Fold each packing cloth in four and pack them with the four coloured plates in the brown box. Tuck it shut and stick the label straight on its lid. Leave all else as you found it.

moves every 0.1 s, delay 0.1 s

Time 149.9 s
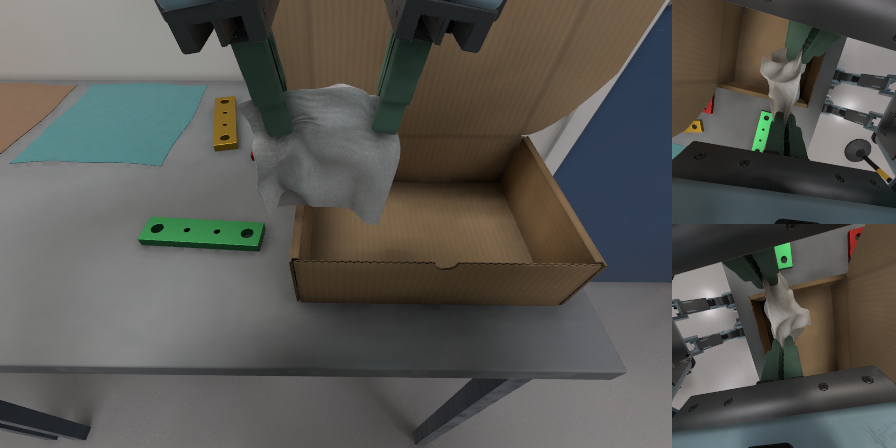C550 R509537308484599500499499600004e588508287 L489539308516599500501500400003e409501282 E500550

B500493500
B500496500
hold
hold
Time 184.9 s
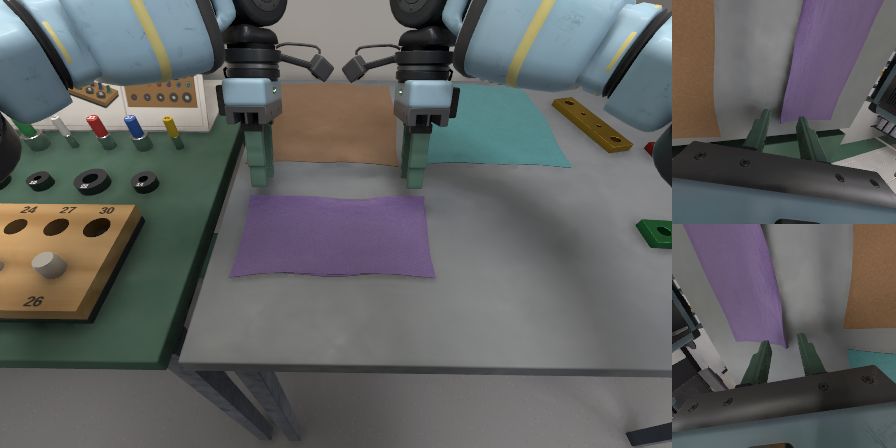C550 R525576335499592460501540592040e574530297 L474578336500592460500460408040e427527296 E500550

R499484495513508500500 L501483501512508497500e483484493
R497493490509514500505 L503492501507514496504
R495497484506517500500e521491492 L505497502505517496500
R494497478505518500504e520488491 L506498502504518496504
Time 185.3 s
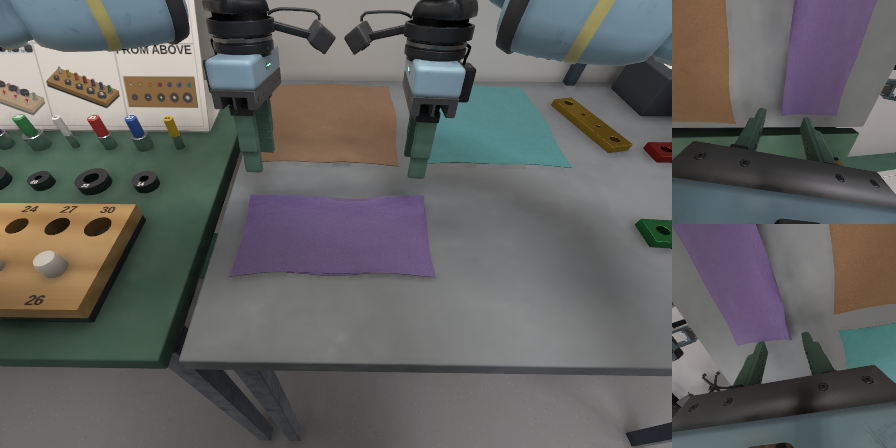C550 R524569334497598480512520597049e584523294 L475571336500598478488479403049e420520293 E500550

R492497474505518501500 L508497502504517495500
R490497472506518501504 L510497502504517495505
R489498472506518500500 L511498503504518496500
R489498473505518500505 L512499503505518496504
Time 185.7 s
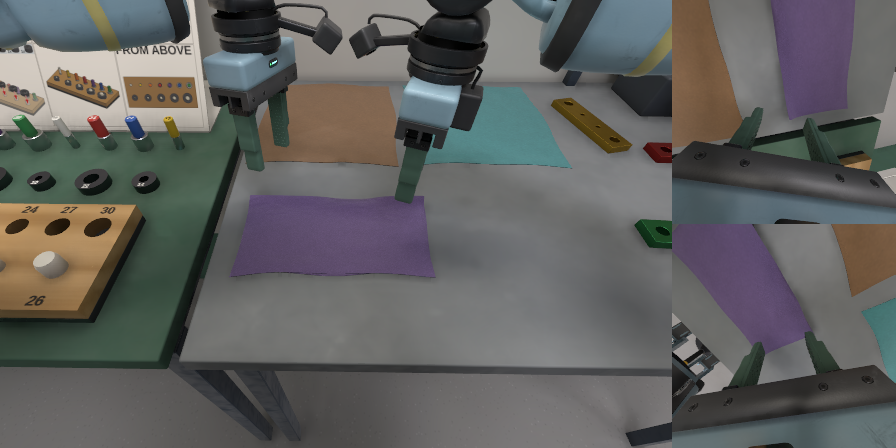C550 R521568323493599491537511592057e592519290 L478570338502599484462486409058e420520293 E500550

R489499476505518501500 L512499503505517495500
R488499480505518501503e501487495 L511499502504517495504
R488499487505518500500 L511500502503518496500
R488500492504518500503 L511501501503518497500e505501501
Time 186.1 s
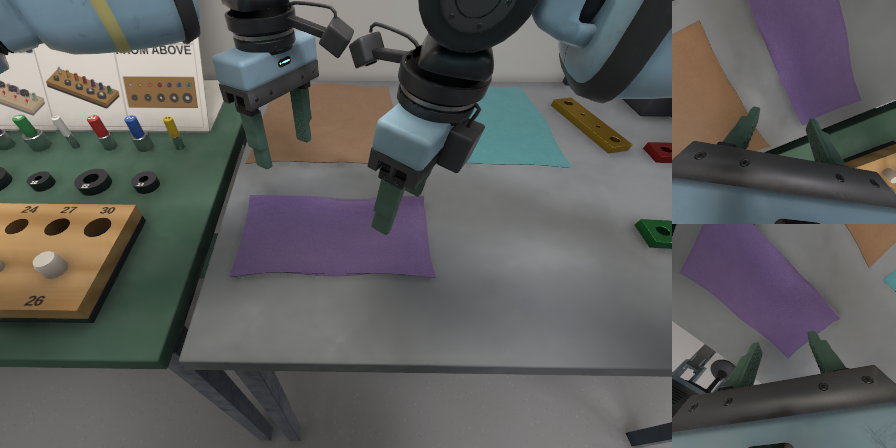C550 R516567313492600502561504579065e594514287 L483569339506599490438496422066e421521294 E500550

R488501496503519500500 L511501500502518498500e507500501
R488501498502519500500 L510501499500518499505e511500502
R489503498501519500500 L510503497499518500500
R489504499500519500505 L511505496499519500500
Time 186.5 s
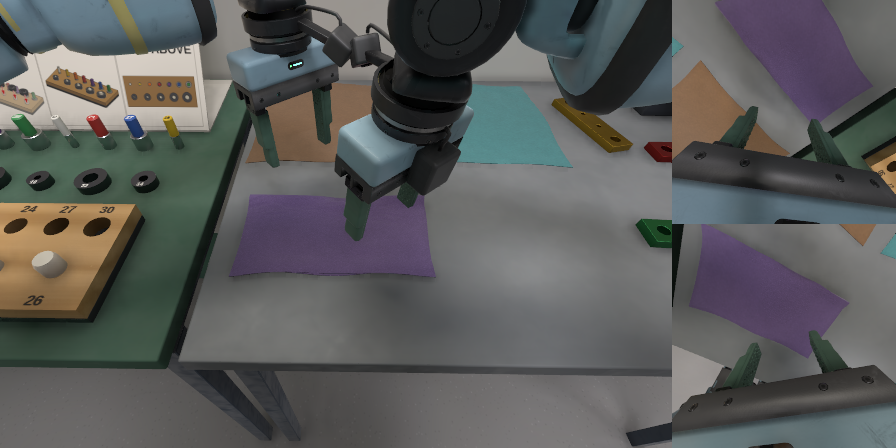C550 R511567310494599509581500559068e590510288 L488569339506599491419500442071e425521294 E500550

R488506500500519501500 L512506494499519500500
R488506500501519501500 L512506493499518500504
R488507499501519500500e484494502 L512508492499518500500
R488508500501519500504 L512508492499519499500
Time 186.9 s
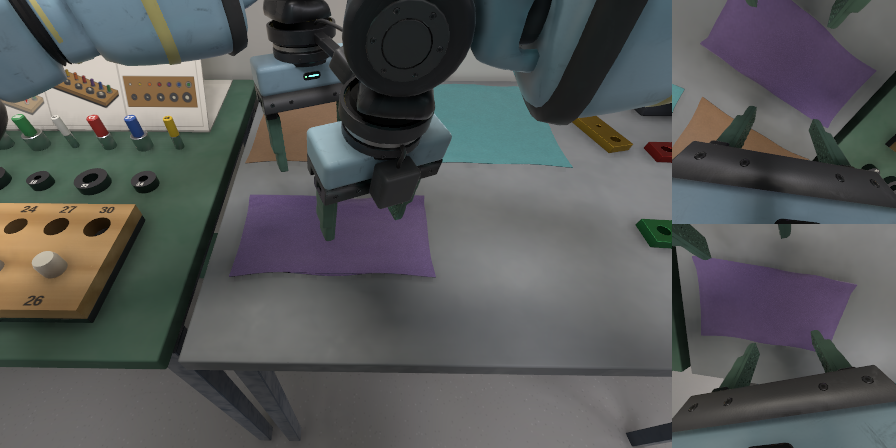C550 R506570310496599512594500534073e584509289 L493571336504599488406499467075e430524295 E500550

R489509501500518500500 L512508492499518499500
R490509501500516501500 L511509492500516500503e509502501
R492507500501513501500 L509507493500512500500
R495504500501508500500 L506504496500508500500
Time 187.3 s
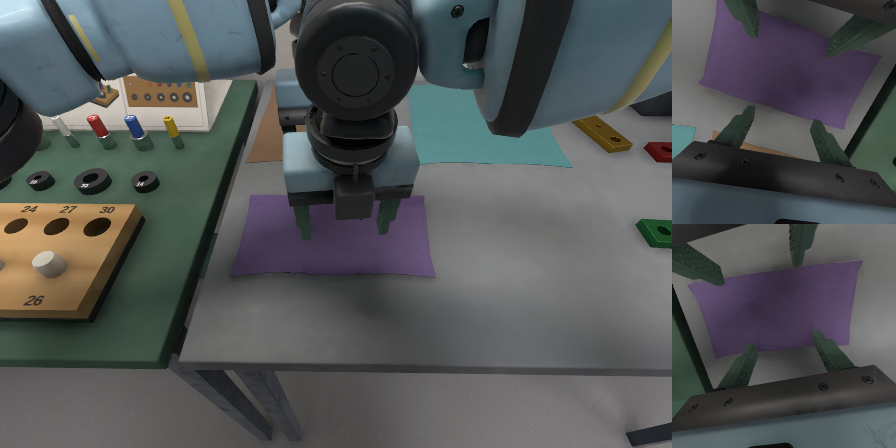C550 R501573310499599513600500507077e577507290 L498575333501599486400500493078e434526296 E500550

L502502498
R499500501500501500500 L500501500500501500500
R500500500
L500500500
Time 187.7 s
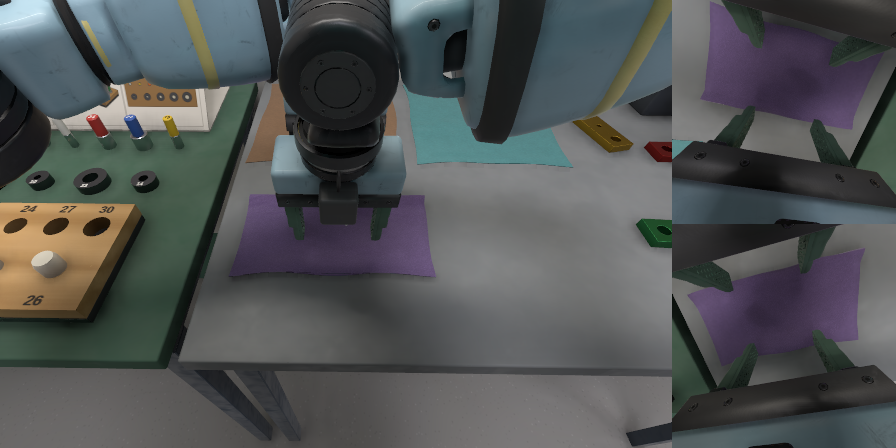C550 R499574310500599514600500499077e575507290 L499576331500599486400500501078e435526296 E500550

R500501499 L500501499
R499506498500501500500 L500506497500501500500
R497512496500502500500 L499512494500502500500
R497515496500502500500 L498515495500502500500
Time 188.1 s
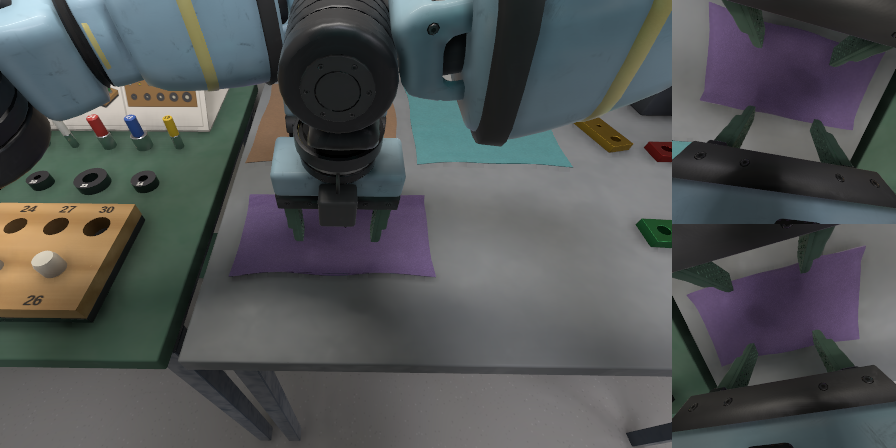C550 R499576309500599514600500498077e574508291 L499578331500599486400500502078e434527296 E500550

R498516497500502500500e496503502 L499516497500502500500
R499516498 L500516498
R500515499 L500515499
R500509499 L500509500
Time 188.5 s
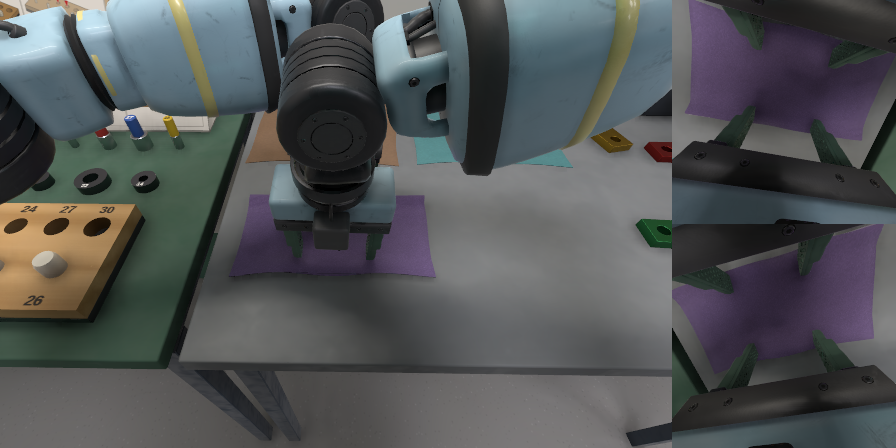C550 R498582308501599514600500496077e573510292 L499584329499599486400500504078e433530297 E500550

R500503500
hold
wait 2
R500502500499500500490 L500501500499500500490
R500502500499500500490 L500501500499500500490
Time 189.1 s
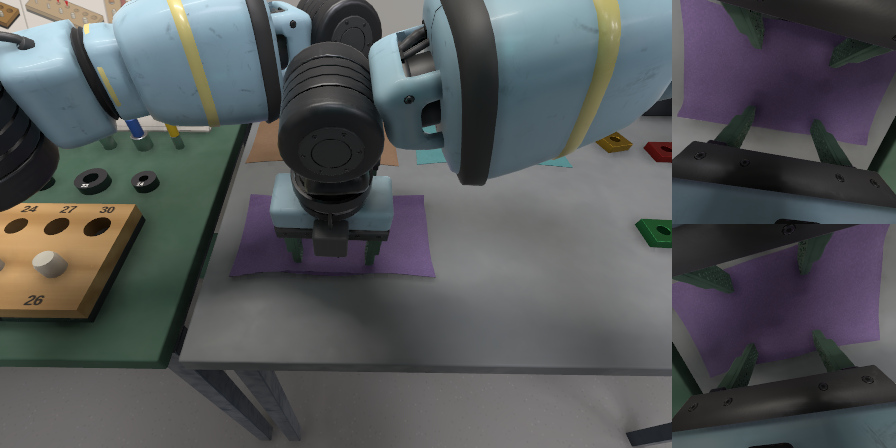C550 R498584308501599514600500496077e572511292 L499586329499599486400500504078e433531297 E500550

L500501500500500500500
hold
hold
R501502500500500500492 L500501501500500500490
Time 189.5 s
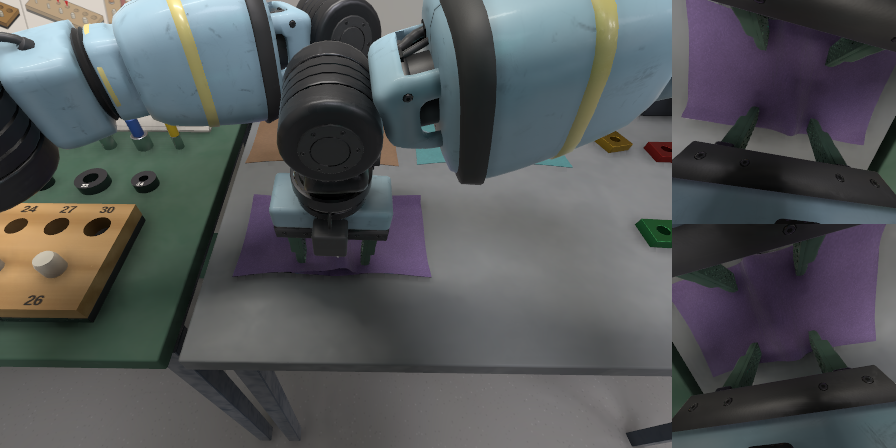C550 R498584308501599513600500496068e572511292 L499586329500599486400500504068e433532297 E500550

L500501501500500500490
hold
L500501500500500500504
R500502501500500500491 L500501500500500500494
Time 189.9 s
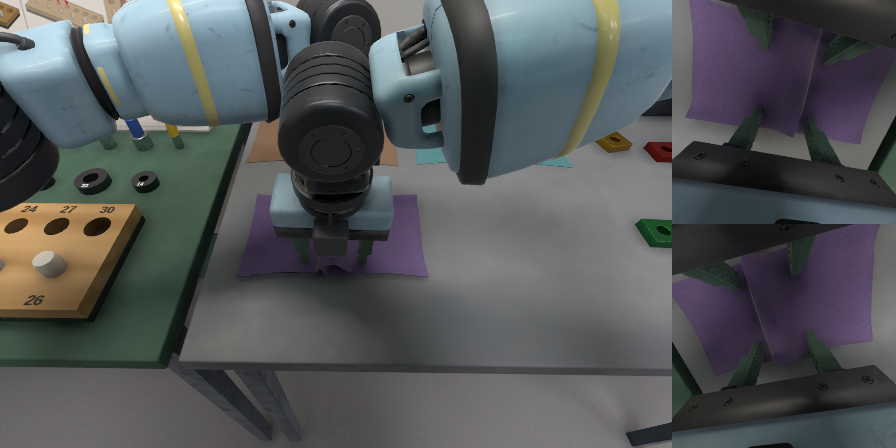C550 R498584308501599514600500496060e572511292 L499586329500599486400500504058e433532297 E500550

L500501500500500500490
R500502500500500500503
hold
hold
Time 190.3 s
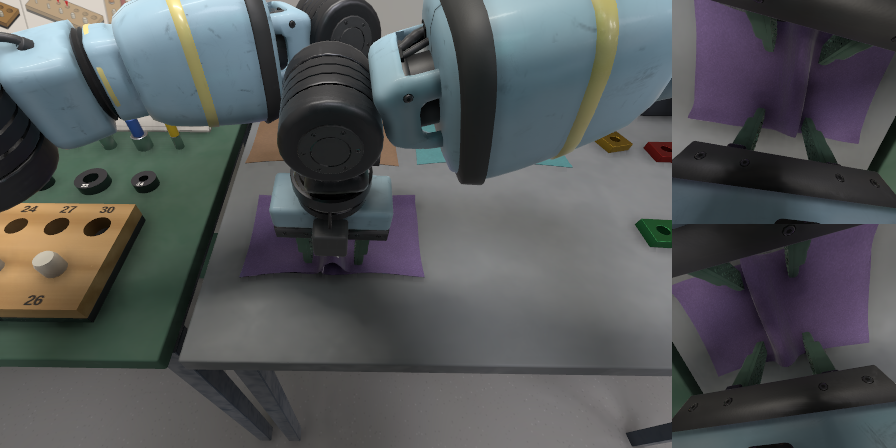C550 R498584308501599514600500496054e572511292 L499586329500599486400500504052e433532297 E500550

R501502500500500500490 L500501500499500500490
R501502500500500500490 L500501500499500500490
L501501500500500500504
hold
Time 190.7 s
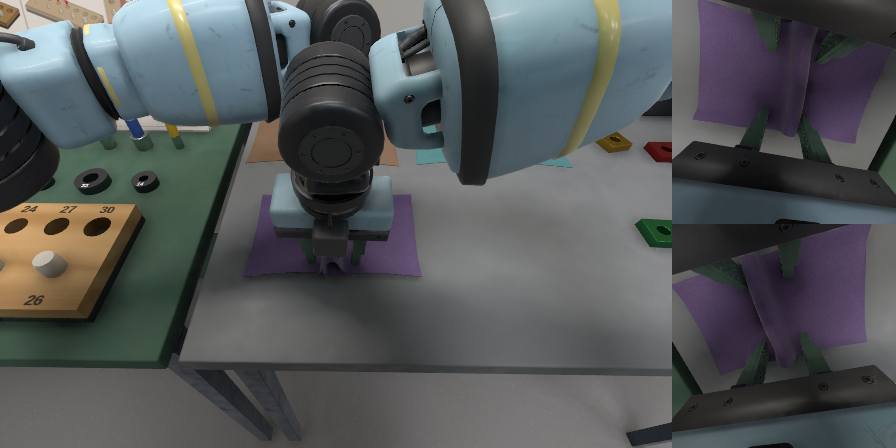C550 R498584308501599514600500496044e572511292 L499586329500599486400500504042e433532297 E500550

hold
R500502501500500500490 L500501501500500500490
R500502501500500500490 L500501501500500500490
R500502501500500500490
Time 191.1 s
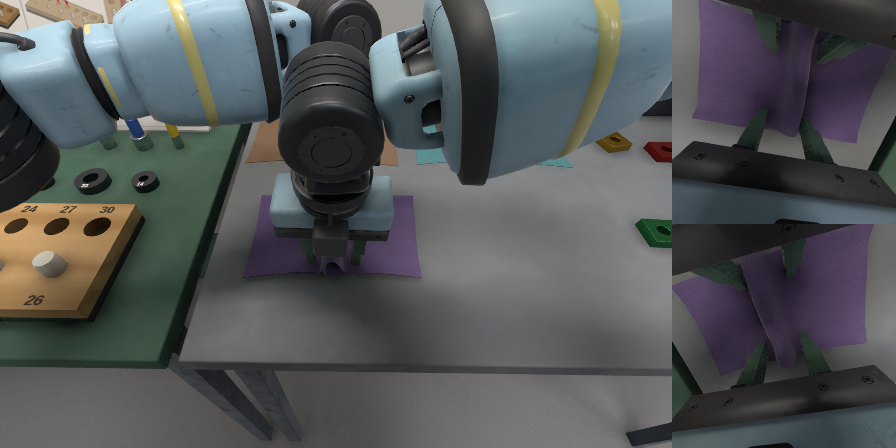C550 R498584308501599514600500496037e572511292 L499586329500599486400500504036e433532297 E500550

R501502500500500500504 L500501500
R501502500500500500493 L500501500500500500490
R500502500500500500490 L500501500500500500490
L500501500500500500503
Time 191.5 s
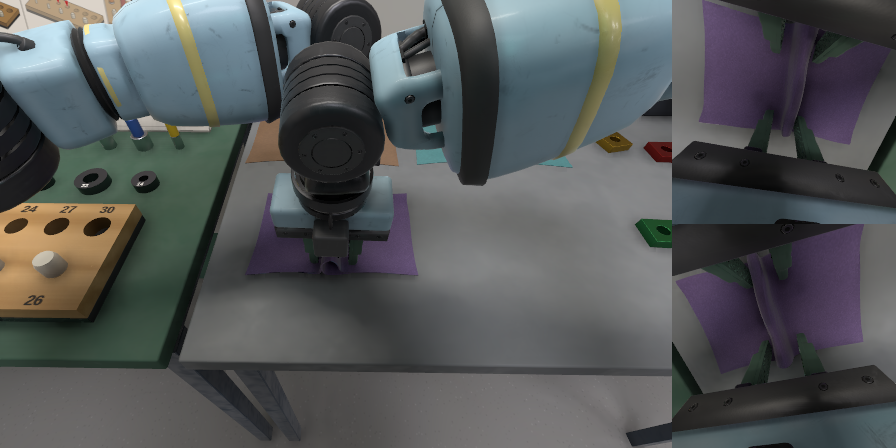C550 R498584308501599514600500496029e572511292 L499586329500599486400500504027e433532297 E500550

hold
R500502501500500500490 L500501501500500500490
R500502501500500500490 L500501501500500500490
hold
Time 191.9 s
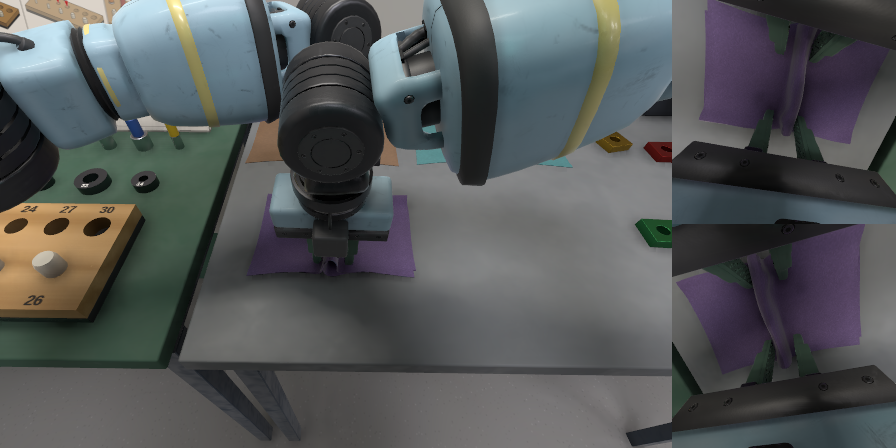C550 R498584308501599514600500496021e572511292 L499586329500599486400500504023e433532297 E500550

R501502500500500500503 L500501500
R501502500500500500492 L500501500500500500490
R501502500499500500490 L500501500500500500490
hold
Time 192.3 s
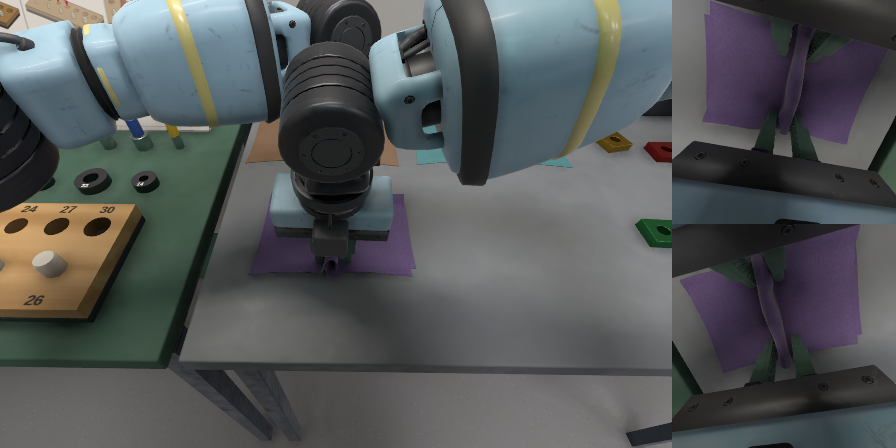C550 R498584308501599514600500496019e572511292 L499586329500599486400500504018e433532297 E500550

hold
R500502500500500500494 L500501501499500500494
R500502500500500500494 L500501501500500500494
hold
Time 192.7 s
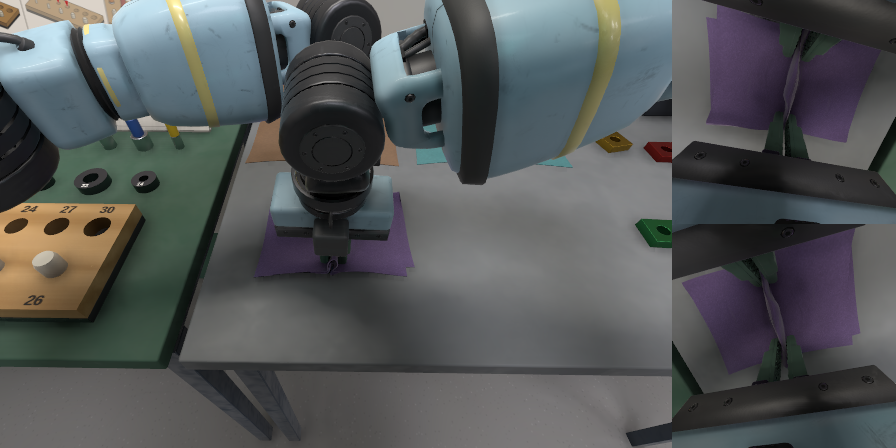C550 R498584309500599514600500495005e572511292 L499586329500599486400500504004e433532297 E500550

hold
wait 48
R501496500 L500495501
R501489500 L500488501e501490499
R500485500 L500484500500500500500
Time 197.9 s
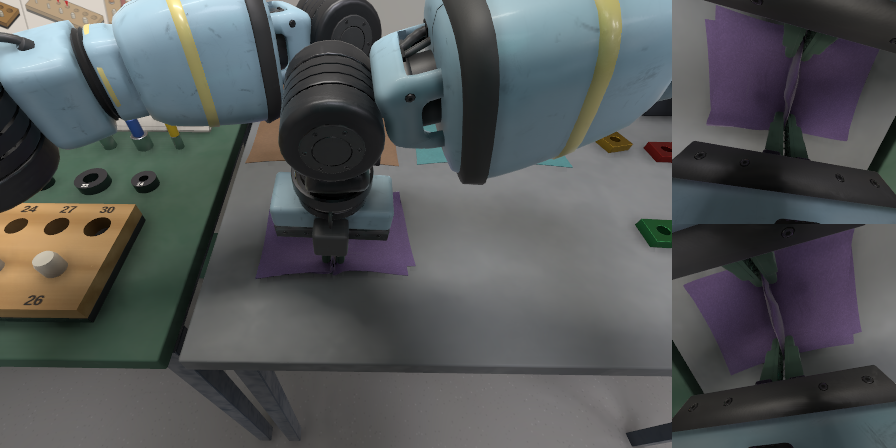C550 R498583308501599514600500495005e573511292 L499585329500599486400500504004e433531297 E500550

R500484499 L500484499
R500484500 L500484500
R500485501 L500485501
L500491500
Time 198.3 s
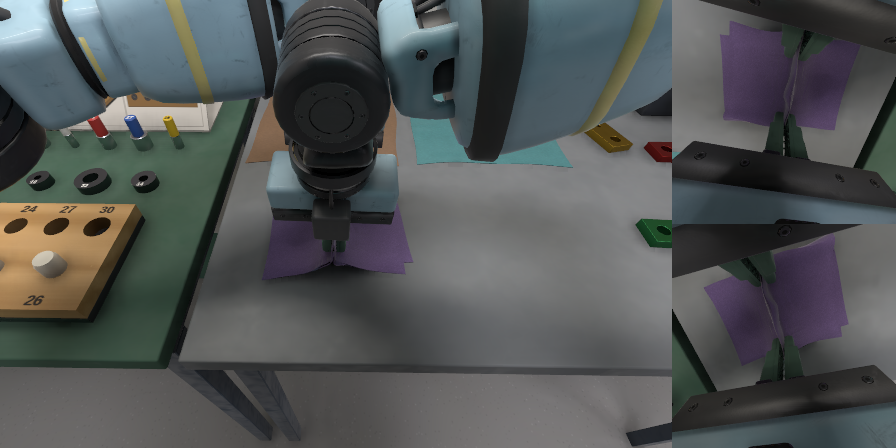C550 R498577308501599514600500496005e573508291 L499579329500599486400500504004e433527296 E500550

R500497500 L500497500
R500500500
hold
hold
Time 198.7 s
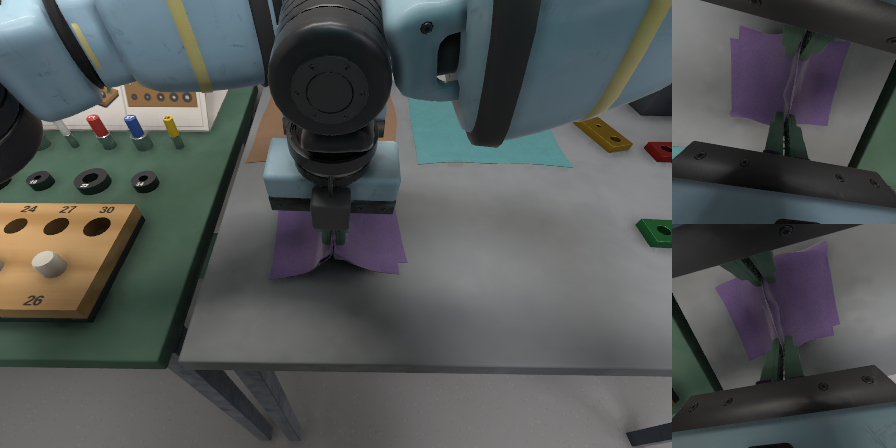C550 R498574308501599514600500496005e574507291 L499576329500599486400500504004e433526296 E500550

hold
R500495500500499500500e500495498 L500495500
R500489500e500493497 L500489500500499500500
R501480499500498500500e502490495 L500480499500497500500
R501474499500497500500 L500474498500496500500
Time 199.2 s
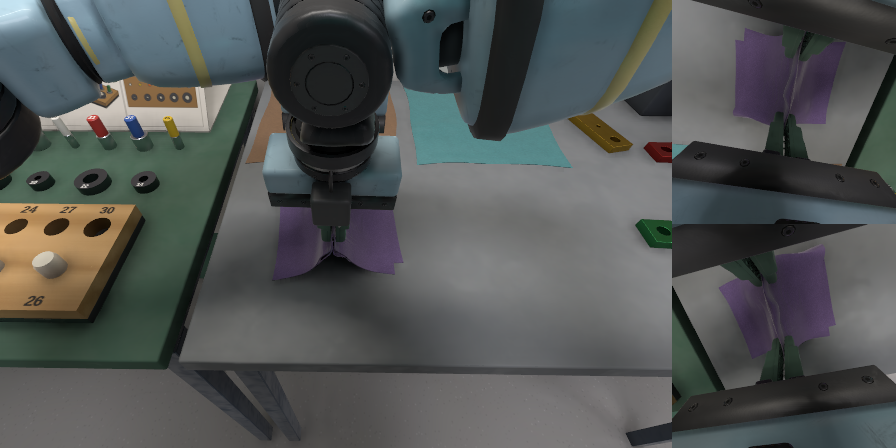C550 R498571308500599513600500497005e574505289 L499573329500599486400500503004e434524296 E500550

R502472499500496500500 L499472498500496500500
R502474499500495500500 L498475498500496500500
R503479498500491500500 L498478498500491500500e498485496
R504482498500487500500 L497482497500486500500
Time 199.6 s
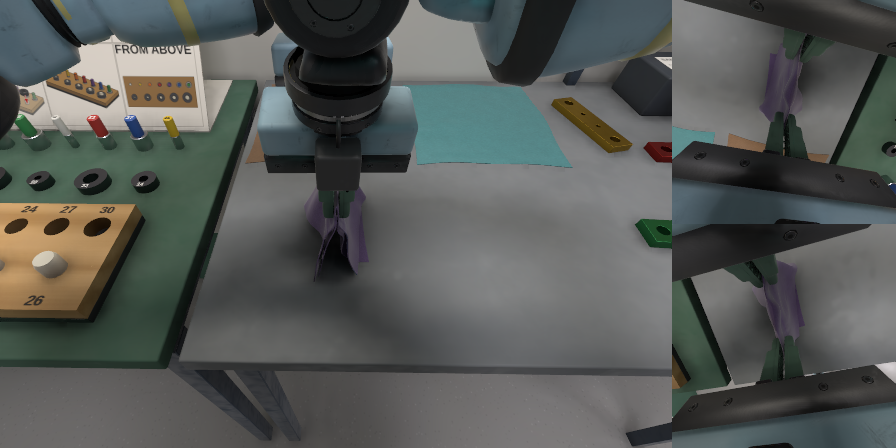C550 R499561308499599514600500503005e576501288 L499563329501599486400500498004e434520295 E500550

R505484497500484500500 L496485496500484500500
R506486497500484500500 L496486494500484500500
R508488497500484500500e511498496 L495487494500484500500
R508488497500483500500 L494488493499484500500
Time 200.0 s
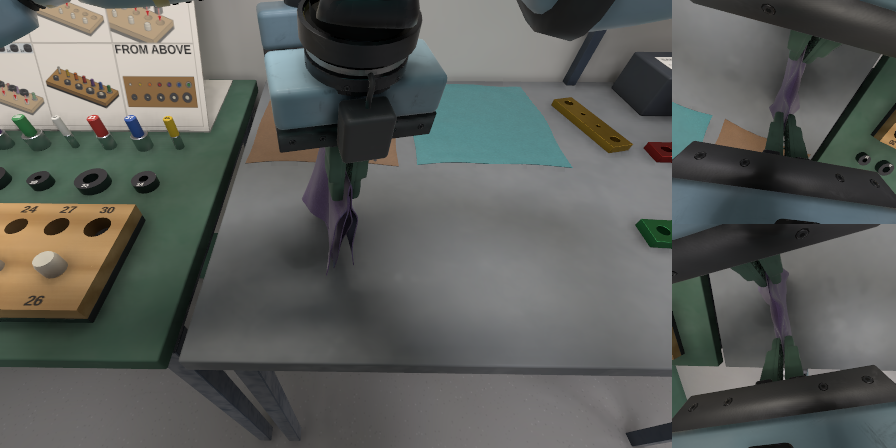C550 R502553306496599513596500527005e581500286 L497555326504599487404500472004e429514293 E500550

R507489497500483500500 L494490492499483500500
R507491497500484500500 L494490492500483500500
R507491498500484500500 L495491493500484500500e489490495
R506491500500483500500 L496491493500484500500
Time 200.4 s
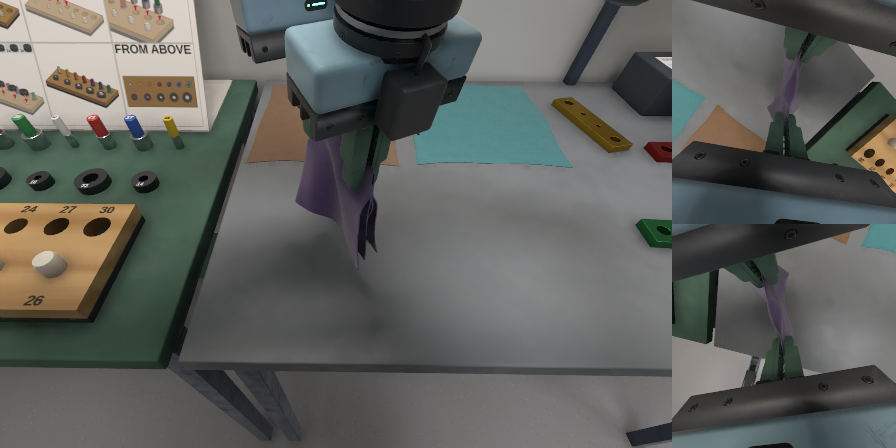C550 R505549305493599512588500548005e584501285 L495551323507599488412500452004e425512292 E500550

R505492501500483500500 L497492493500483500500
R504493501500484499500 L496492493500483500500
R504492501500484500500 L496492493500484500500
R504492500500484500500e505501499 L497492492500484500500
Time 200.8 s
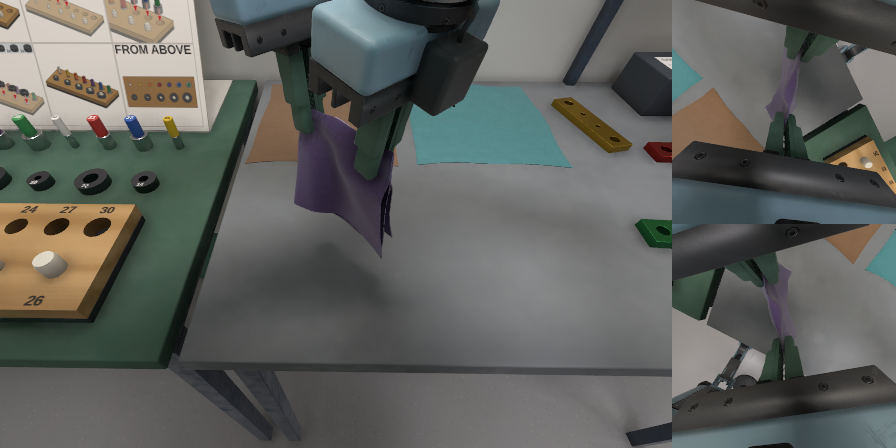C550 R507545305490599510571500571005e588503285 L493547320510599490429500429004e420508289 E500550

R504492501500484500500e504501499 L498493492499484500500
R503493501500484500500e503502500 L497493492499483500500
R503494502500483500500 L497493492500483500500
R503493502501483500500 L498493492500484500500
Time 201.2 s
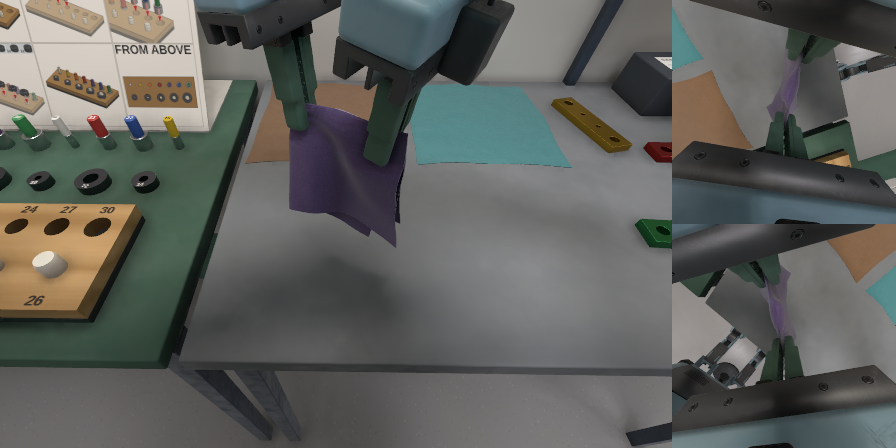C550 R509542306488599507554501584005e589504285 L492544317512599492447500415004e417506288 E500550

R503494502500484500500 L498494492500484500500e493490493
R503495502500484500500 L498495492500484500500
R503495503500484500500 L498495491500483500500
R502495504500484500500 L498495491500483500500
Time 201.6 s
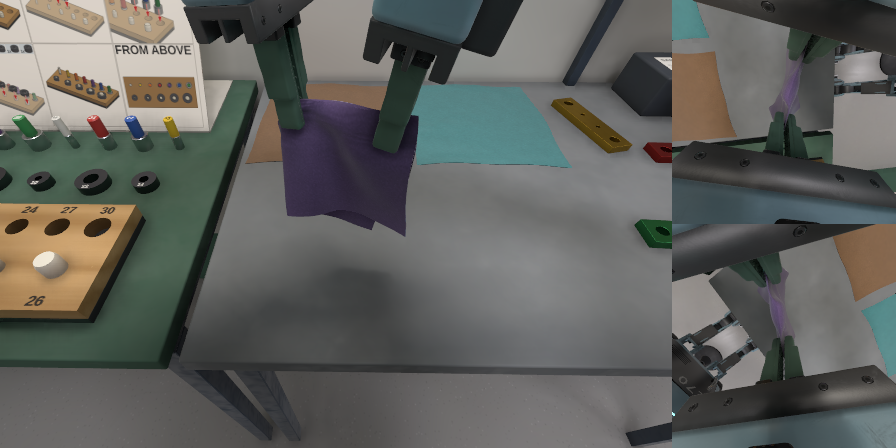C550 R510540307487599504531500595005e590506286 L491541314513599496469500405004e414502285 E500550

R502496504500484500500 L498496491500484500500
R501497503500485500500 L499497492500486500500
R501498503501489500500 L500498494500489500500e496501499
R501499502501493500500 L500499496500493500500e498505502
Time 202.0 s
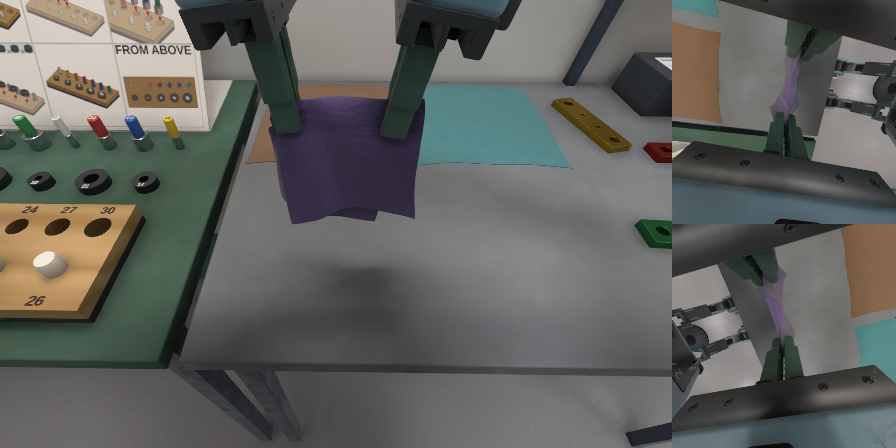C550 R511538308486599500507501600005e589508287 L490539310514599499493500400004e412499282 E500550

L499500498
hold
hold
hold
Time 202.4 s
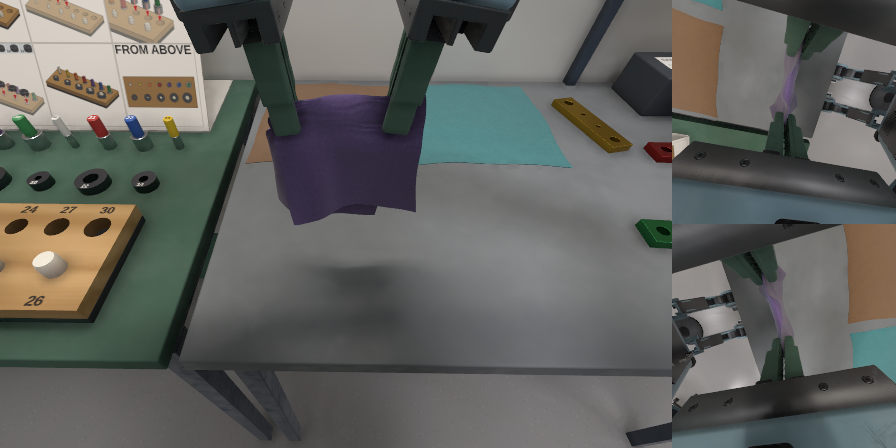C550 R511537309486599500501500600005e589508287 L490539309514599500499500400004e411500283 E500550

hold
hold
B500498500
B500496500
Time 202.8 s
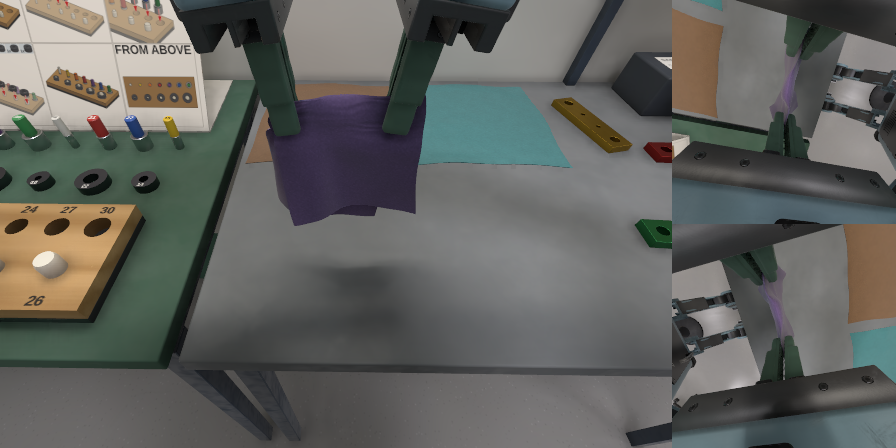C550 R511537309486599500501500600005e589508287 L490539309514599500499500400004e411500283 E500550

L501500500500499500500 B500494500
B500492500
R500500500 L500499500500500500500 B500491500
B500489500
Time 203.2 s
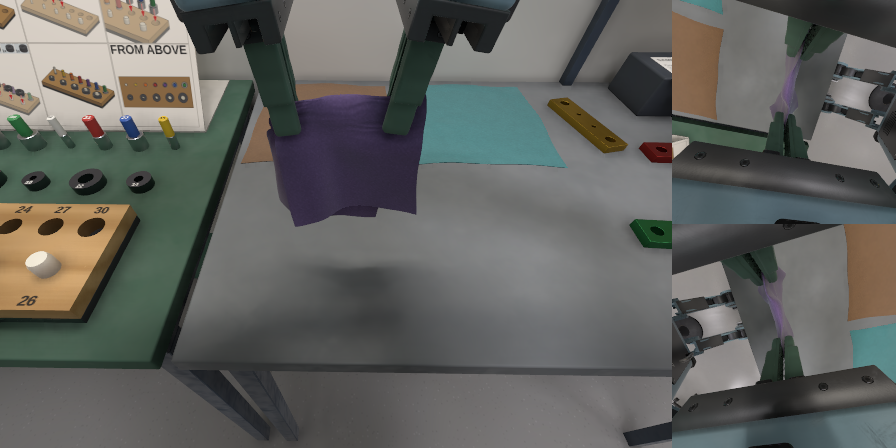C550 R511537309486599500501500600005e589508287 L490539309514599500500500400004e411500283 E500550

L500500500 B500487500
B500485500
B500484500
B500482500
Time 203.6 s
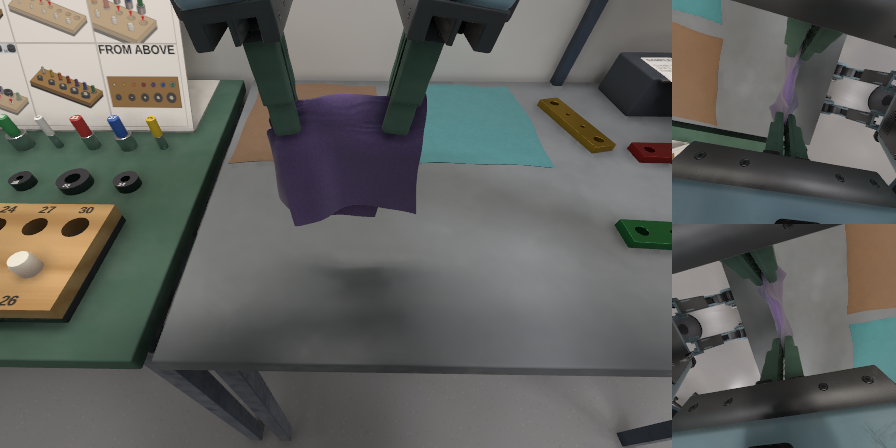C550 R511537309486599500501500600005e590508287 L490539309514599500499500400004e412500283 E500550

B500481500
B500479500
B500477499
B500476499
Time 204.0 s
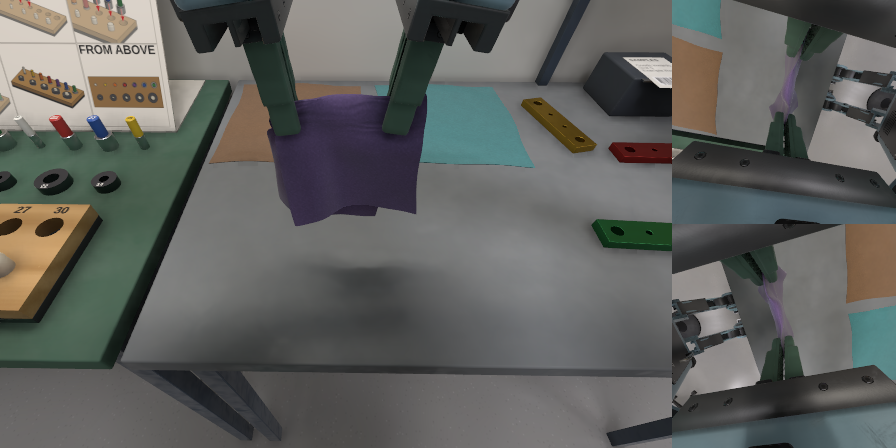C550 R511537309486599500501500600005e589508287 L490539309514599500499500400004e411500283 E500550

B500475500
B500473500
B500472500
B500470500
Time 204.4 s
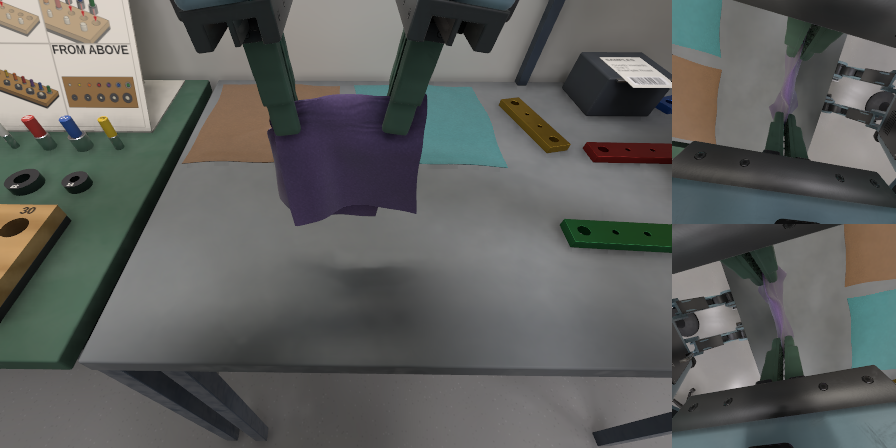C550 R511537309486599500501500600005e589508287 L490539309514599500499500400004e411500283 E500550

B500469500
B500468500
B500467500
B500466500
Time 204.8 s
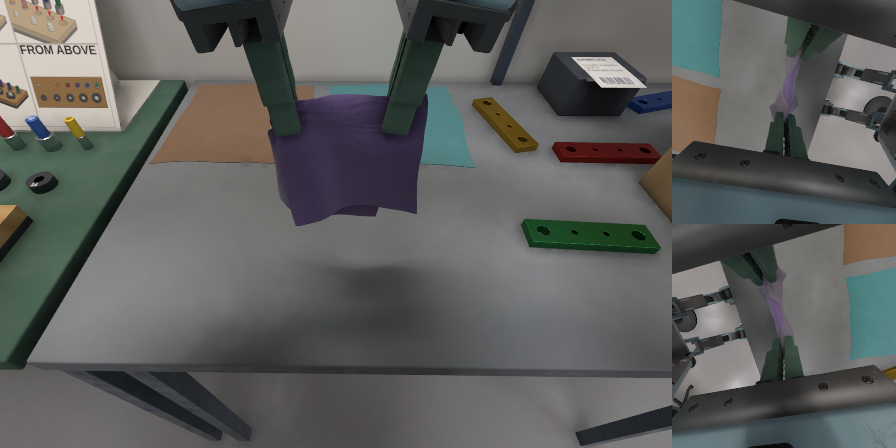C550 R511537309486599500501500600005e589508287 L490539309514599500499500400004e411500283 E500550

B500465499
B500464499
B500463500
B500463500
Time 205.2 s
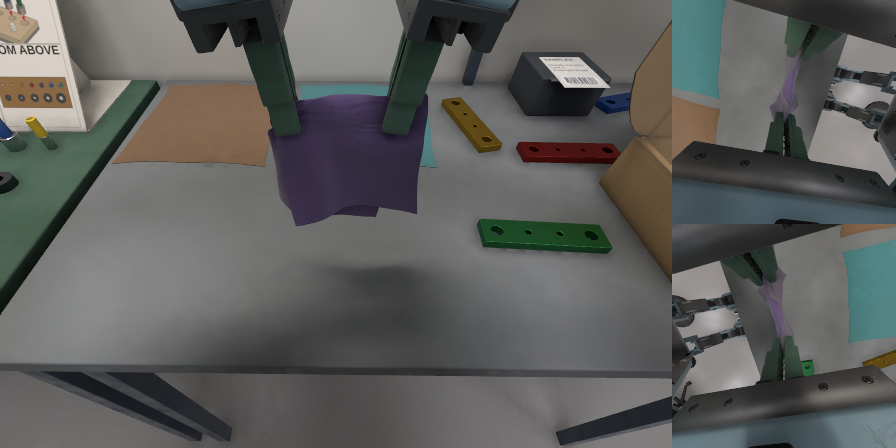C550 R511537309486599500501500600005e589508287 L490539309514599500499500400004e411500283 E500550

B500462500
B500461500
B500460500
B500460499
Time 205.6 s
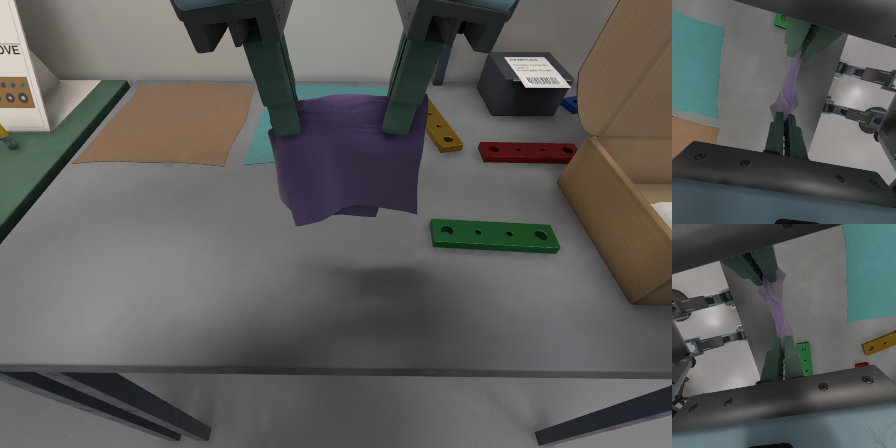C550 R511537309486599500501500600005e589508287 L490539309514599500499500400004e411500283 E500550

B500460499
B500460500
B500459500
B500459500
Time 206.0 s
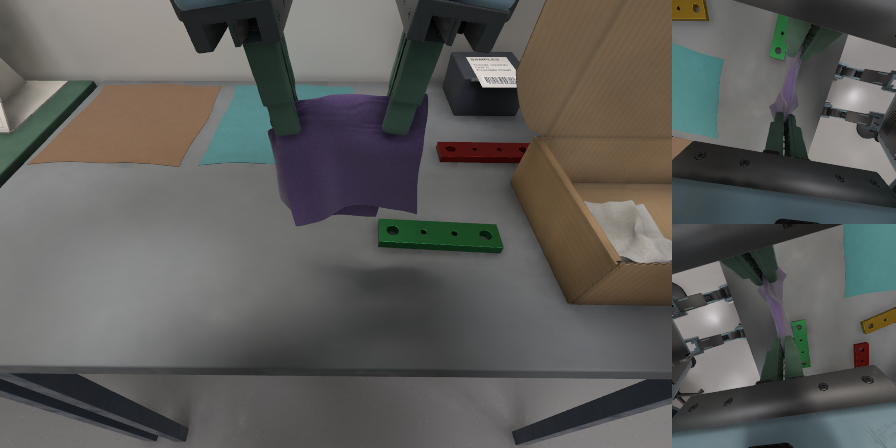C550 R511537309486599500501500600005e592508287 L490539309514599500499500400004e413500283 E500550

B500459500
B500459500
B500459499
B500460499
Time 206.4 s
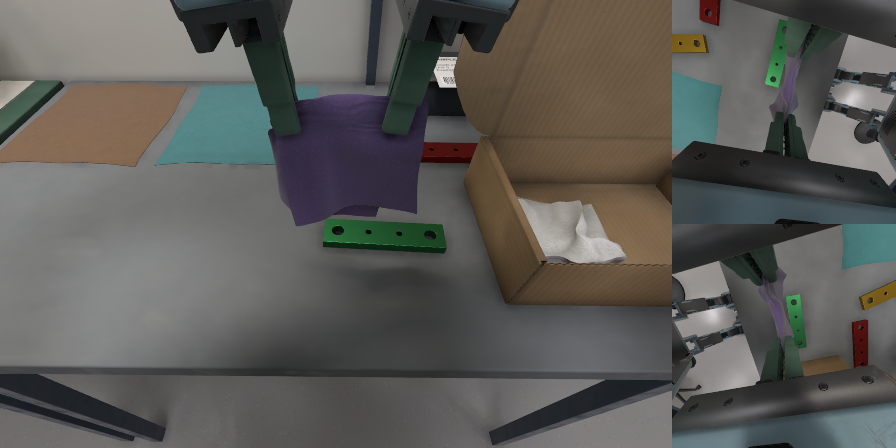C550 R511537309486599500501500600005e589508287 L490539309514599500499500400004e411500283 E500550

B500460500
B500460500
B500461500
B500462500
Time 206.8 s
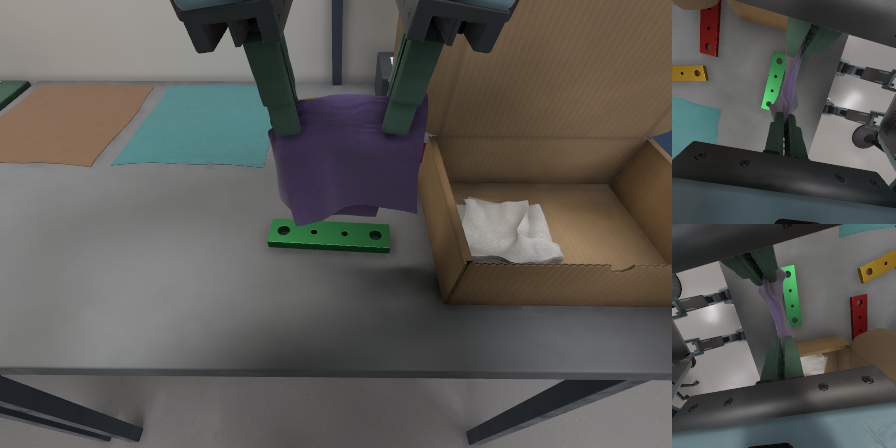C550 R511537309486599500501500600005e591508287 L490539309514599500499500400004e413500283 E500550

B500462500
B500462499
B500463499
B500464500
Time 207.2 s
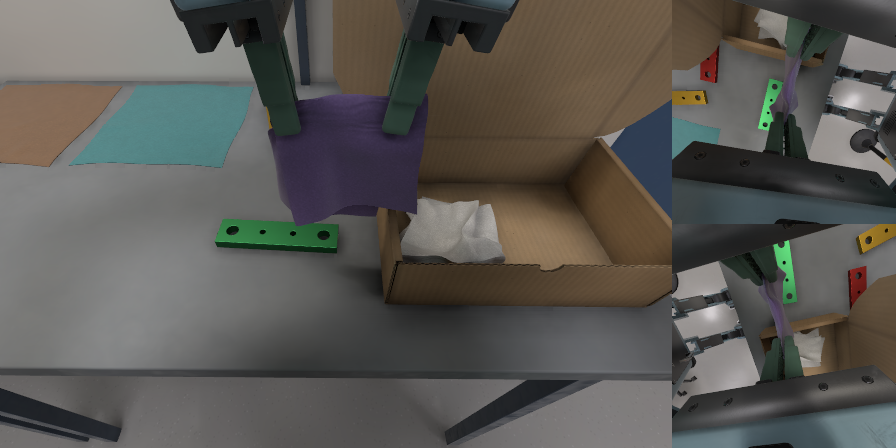C550 R511537309486599500501500600005e591508287 L490539309514599500499500400004e413500283 E500550

B500465500
B500466500
B500467500
B500468500
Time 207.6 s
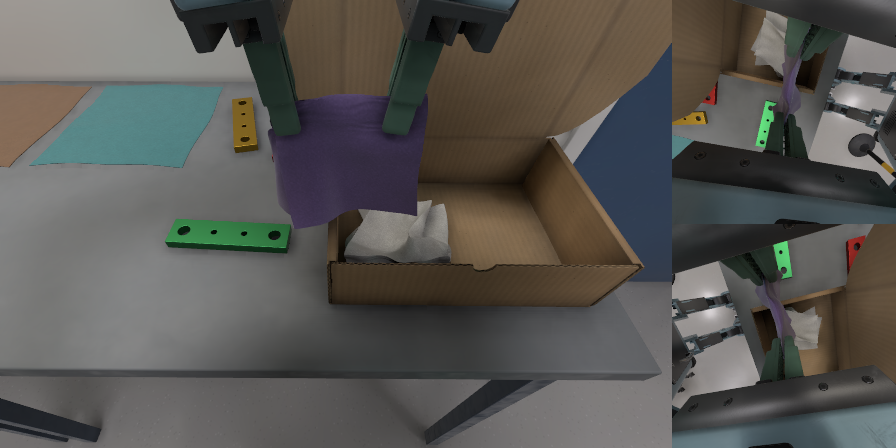C550 R511537309486599500501500600005e589508287 L490539309514599500499500400004e411500283 E500550

B500470500
B500471500
B500472499
B500473499
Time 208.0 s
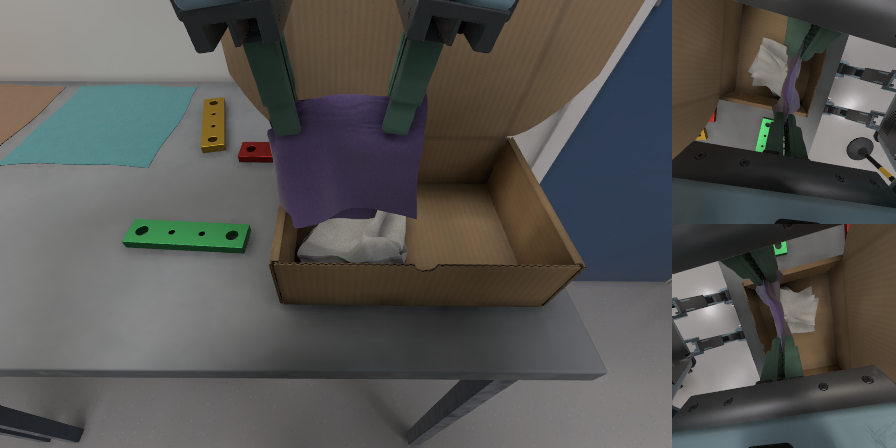C550 R511537309486599500501500600005e591508287 L490539309514599500499500400004e413500283 E500550

B500474500
B500476500
B500478500
B500479500
